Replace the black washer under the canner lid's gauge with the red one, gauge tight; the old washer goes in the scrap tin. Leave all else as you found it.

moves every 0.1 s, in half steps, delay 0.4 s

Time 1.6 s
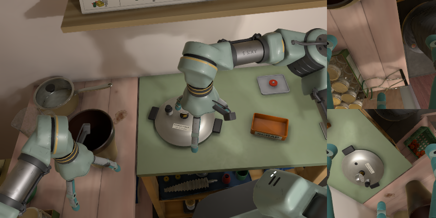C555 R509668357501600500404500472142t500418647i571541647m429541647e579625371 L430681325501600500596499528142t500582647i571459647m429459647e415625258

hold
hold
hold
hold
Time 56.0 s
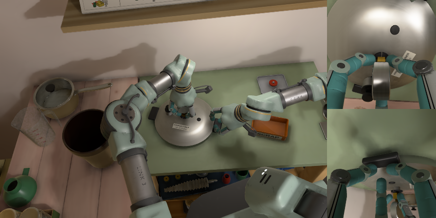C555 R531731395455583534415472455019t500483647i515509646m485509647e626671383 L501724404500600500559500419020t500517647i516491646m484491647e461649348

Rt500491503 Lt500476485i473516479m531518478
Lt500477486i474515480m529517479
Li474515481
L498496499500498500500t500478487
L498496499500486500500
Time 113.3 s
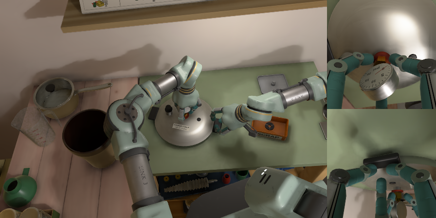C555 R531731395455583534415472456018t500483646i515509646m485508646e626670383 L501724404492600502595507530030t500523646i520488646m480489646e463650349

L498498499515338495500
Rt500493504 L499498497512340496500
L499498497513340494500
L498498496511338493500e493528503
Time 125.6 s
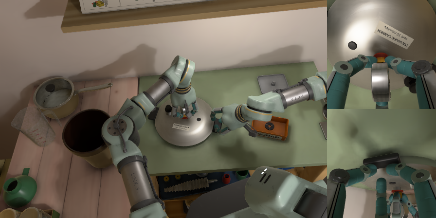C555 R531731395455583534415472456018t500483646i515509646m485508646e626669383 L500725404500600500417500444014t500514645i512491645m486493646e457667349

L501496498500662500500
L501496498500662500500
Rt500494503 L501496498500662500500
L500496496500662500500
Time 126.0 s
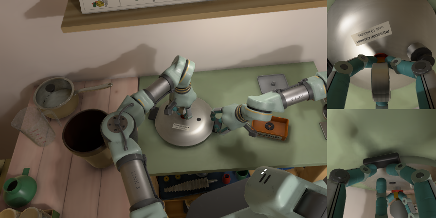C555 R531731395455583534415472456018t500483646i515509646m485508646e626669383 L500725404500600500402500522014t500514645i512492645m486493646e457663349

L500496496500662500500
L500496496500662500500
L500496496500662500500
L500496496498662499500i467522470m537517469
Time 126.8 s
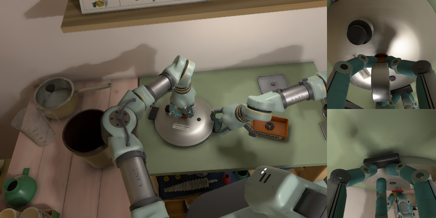C555 R532731395455583534415472456018t500483646i515509646m485508646e626669383 L500725405500600500531500595014t500514645i513492645m486493646e458656348

L498496496500662500500
L498496496500662500500
Rt500492503 L498496496500662500500
L498496496500652500500
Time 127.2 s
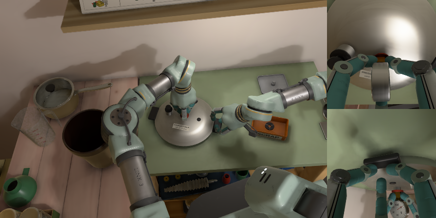C555 R532731395455583534415472456018t500483646i515509646m485508646e626669383 L501725404500600500591500540014t500514645i513492645m486492646e459654348

L498496496500624500500
L498496496500588500500
L498496499500552500500
hold
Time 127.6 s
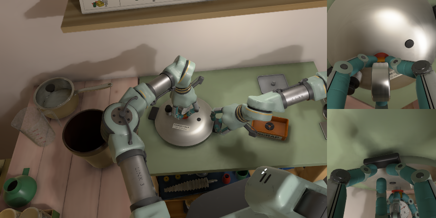C555 R532731395455583534415472456018t500483646i515509646m485508646e626669383 L501725404500600500591500459014t500514645i513492645m486492646e459653348

Li467521471m537517470
Lt499478487i473518479m532513478
Lt499477485i471518477m533514476
Lt499474483i468520473m536516472
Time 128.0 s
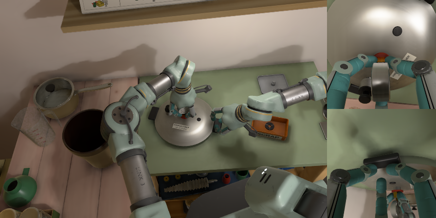C555 R531731395455583534415472456018t500483646i515509646m485508646e626669383 L501725404500600500562500422014t500514645i513492645m486492646e460652348

Lt500482489i477514484m526512483
R499508497 Lt500496498i494504497m507503497
R499510497 Lt500501500i501500500m499500500
R499512497 Lt500502500i502499500m498498500
L498498496t500503500i502498500m498498500
Lt500504500i504497500m496497500
R499512497 L498498496t500514500i512493500m488493500
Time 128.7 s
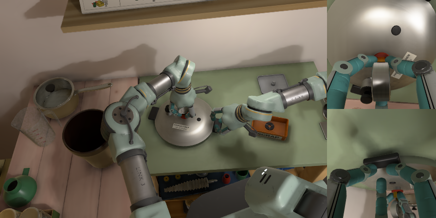C555 R531731395455583534415472456018t500483646i515509646m485508646e626669383 L501725404500600500561500421015t500515645i514492646m486492646e460652348

L497496498t500522500i519490500m482489500
Ri501500500 L498492499t500522500i520489500m481489500
L498484499
L499478497i507496500m493496500
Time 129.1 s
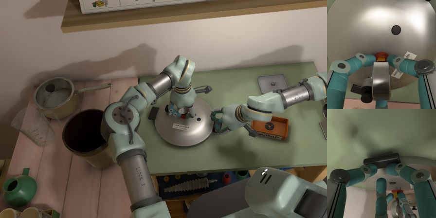C555 R532731395455582535415472456018t500483646i515509646m485508646e626670383 L501725404500600500561500421023t500519646i516490646m483490646e460652348

Rt500491504 L499474497
Ri501500501 L499472497
L499472497
L498472499
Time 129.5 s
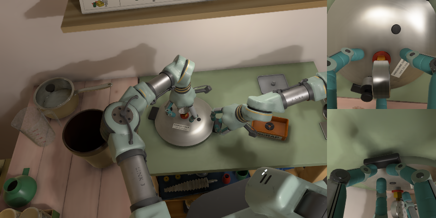C555 R532731395455582535415472456018t500484646i515509646m485508646e626670383 L500724404500600500561500421068t500543646i536479646m464479646e460651348

L498472499
L498476499
L499482497
L499490497500498500500
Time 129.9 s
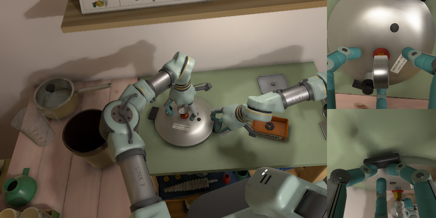C555 R532731395455582535415472456018t500484646i515509646m485508646e626670383 L500720404500600500561500421073t500545646i538478646m461478646e460649348

L499494497500490500500
L498496499500472500500
L498498499500436500500
Ri502500500 L498498499500402500500
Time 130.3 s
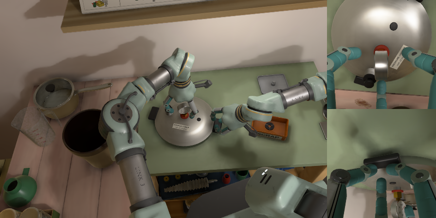C555 R532731395455582535415472456018t500484646i515509647m485508646e626670383 L500717404500600500561500421073t500545646i538478646m461478646e460646347

L499498497500372500500
L499498497500354500500
Ri502500501 L499498497500344500500e498518503
Rt500490503 L499498497500340500500
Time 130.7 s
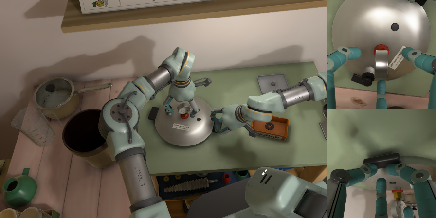C555 R532731395455582535415472456018t500484646i515509647m485508646e626670383 L500716404500600500574500432073t500545646i538478646m461478646e460646347

L498500499500338500500
L498498499500338500500
Ri502500501 L498498499500338500500
R499512497t500491504 L499498497500338500500
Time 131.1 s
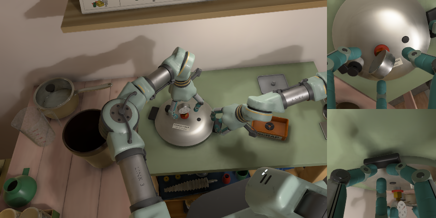C555 R532731395455582535415472456018t500484646i515509646m485508646e626670383 L500716404500600500600500499073t500545646i538478646m461478646e460648347

L499498497500338500500
L499498497500338500500
L498498499500338500500
L498498499500338500500
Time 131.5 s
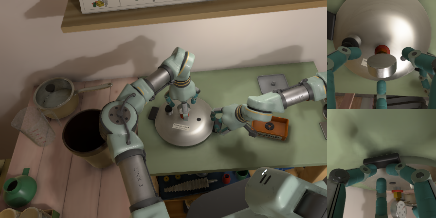C555 R531731395455582535415472456018t500483646i515508646m485508646e626670383 L500716404500600500575500566073t500545646i538478646m461478646e459649347

L498500499500338500500
L498498499500338500500
Rt500491504 L499498497500338500500e498522503
L499498497500340500500
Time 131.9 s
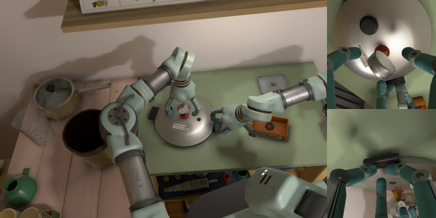C555 R531731395455582535415472456018t500483646i515508646m485508646e626670383 L500716404500600500491500600073t500545646i538478646m461478646e459652348

Ri503500501 L499498497500348500500
L498500499500364500500
Ri503501502 L498500499500396500500
L500498500500430500500
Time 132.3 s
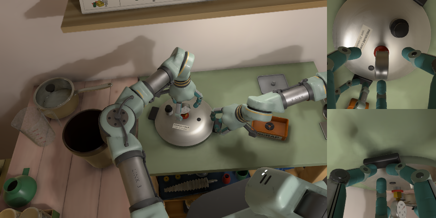C555 R531731395455582535415472456018t500483646i515509646m485508646e626670383 L500716404500600500420500560073t500545646i538478646m461478646e458654348

L504498500500462500500
L509498501500482500500t500496500i496502500m504503500
L512500500
L513500498t500496500i496502500m504503500
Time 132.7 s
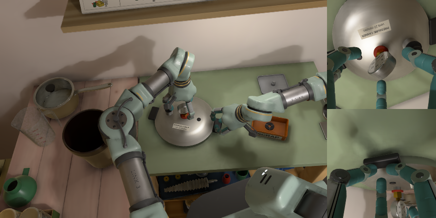C555 R531731395455582535415472456018t500483646i515509647m485508646e626670383 L500716404500600500400500502073t500545646i538478646m461478646e458656348

L510502499t500496500i496502500m504502500
Ri504501501 L506502499t500496500i496502500m504502500
Lt500496500i496502500m504502500
Lt500501500i496502500m504502500
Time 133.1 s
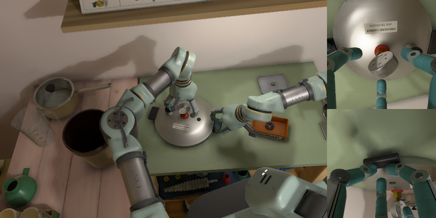C555 R531731395455582535415472456018t500483646i515508647m485508646e626670383 L501716404500600500401500485067t500542646i536479646m464479647e459657348

Rt500492504 Li496502500m504502500
Li496502500m504502500
Ri504501501 Li496502500m504502500
Rt500491503 L498500499i496503500m504502500
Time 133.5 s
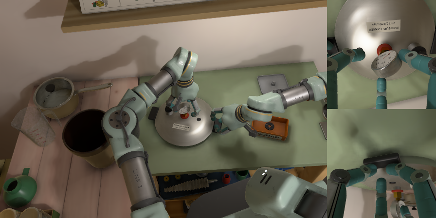C555 R531731395455582535415472456018t500483646i515509647m485508646e626670383 L503717405500600500401500485059t500539646i532481646m468482647e459657349

Lm504502500
Li497502500m504502500
Li496502500m504502500
Li496502500m504503500
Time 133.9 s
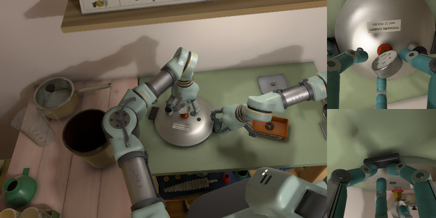C555 R532731395455582535415472456018t500484647i515509647m485508646e626670383 L503717404500600500401500485053t500540646i528484646m472484647e459657349

Li496502500m504503500
Li496502500m504503500
Li496502500m504502500
Li496502500m504502500
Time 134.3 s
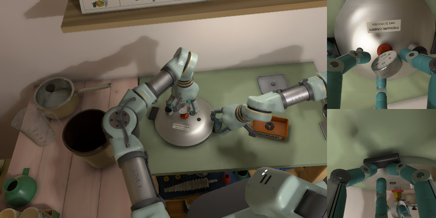C555 R531731395455582535415472456018t500483646i515509646m485508646e626670383 L503717405500600500401500485047t500540646i524486646m477486647e459657349

Li496502500m504502500
Li496503500m504502500
Li496503500m500500499
Lt500492499i491506496m510506495
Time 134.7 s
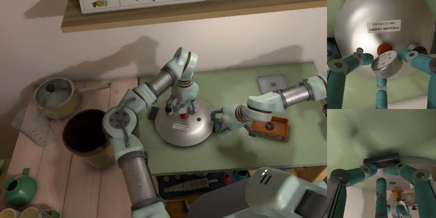C555 R531731395455582535415472456018t500483646i515509646m485508646e626670383 L503717405500600500401500485040t500540646i519489646m481490647e459657349

Lt500479494i477513484m525514483
Lt500468488i466519471m536520471
Ri503500502 Lt500468486i465520469m537520469
Lt500469487m536519470
Li466519471
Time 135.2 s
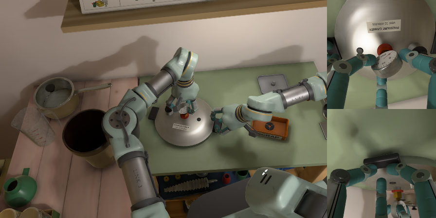C555 R531731395455582535415472456018t500483646i515509646m485508646e626670383 L503717405500600500401500485035t500540646i515491647m483491646e459657349

hold
hold
L499496497500506500500
L500496496500516500500
L500496496500534500500
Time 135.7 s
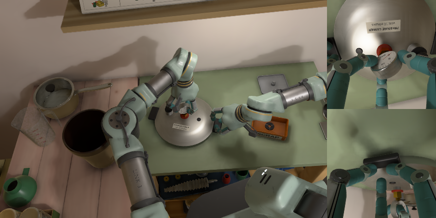C555 R531731395455582535415472456018t500483646i515509647m485508646e626670383 L503717405500600500401500485029t500536645i514493645m486492645e459657349

Rt500492503 L500496493500552500500
L500496493500566500500
Ri504501501 L500496493500574500500
L498496492500576500500i466518471
L498496492500578500500
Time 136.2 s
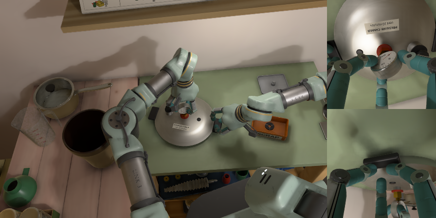C555 R531731395455582535415472456018t500483646i515509647m485508646e626670383 L503717404500600500400500494029t500536645i514493645m486493645e459657349

L498496492500578500500
Ri504500501 L496496491500578500500
L496496491500578500500
L496496491500578500500
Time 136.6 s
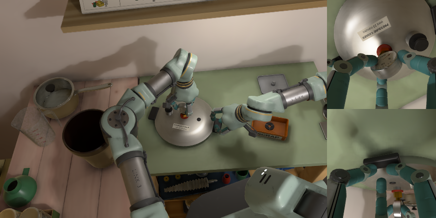C555 R531731395455582535415472456018t500483646i515509647m485508646e626670383 L502717404500600500406500535029t500536645i514493645m485493645e458655348

L495496492500578500500
L495496492500578500500i466517471m536518470
L495496492500578500500
L494494494500578500500
